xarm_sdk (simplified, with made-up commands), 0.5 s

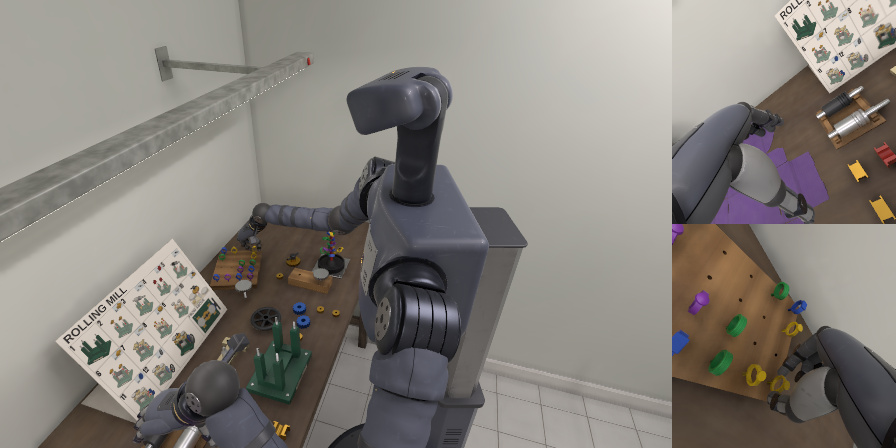R 504 -621 46, -20 -29 -94, 97 -20 -15, 10, tips 15 29 125, 15 64 126, 6 43 74, -10 41 66, -21 39 60. L 455 239 289, 0 0 -100, -95 30 0, 96, tips 15 12 123, 21 -106 124, 4 -106 125, -13 -107 122, -28 -104 102. Base. Camera 190 622 981, -1 -84 -55, -100 0 1
right.set_servo_cartesian([504.5, -621.4, 46.4, -171.1, 18.5, 81.0])
right.set_gripper_position(87)
right.move_thumb(15.3, 28.5, 124.7)
right.move_index(15.3, 63.6, 126.1)
right.move_middle(5.8, 43.2, 73.9)
right.move_ring(-10.0, 40.7, 66.4)
right.move_little(-21.1, 39.4, 59.5)
left.set_servo_cartesian([455.0, 239.4, 288.9, -179.9, 0.0, -107.3])
left.set_gripper_position(850)
left.move_thumb(15.0, 12.0, 123.1)
left.move_index(21.1, -105.7, 124.2)
left.move_middle(4.0, -106.2, 125.3)
left.move_ring(-12.5, -106.9, 121.5)
left.move_little(-28.1, -104.4, 102.2)
base.move(0.0, 0.0, 0.0)

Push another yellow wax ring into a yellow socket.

right.set_servo_cartesian([504.6, -621.5, 56.2, -171.0, 18.6, 80.9])
right.set_gripper_position(0)
right.move_thumb(16.1, 37.4, 122.8)
right.move_index(16.7, 53.6, 124.0)
right.move_middle(5.8, 43.2, 71.0)
right.move_ring(-9.9, 40.7, 62.4)
right.move_little(-21.1, 39.4, 56.5)
base.move(-0.1, 0.0, 0.0)
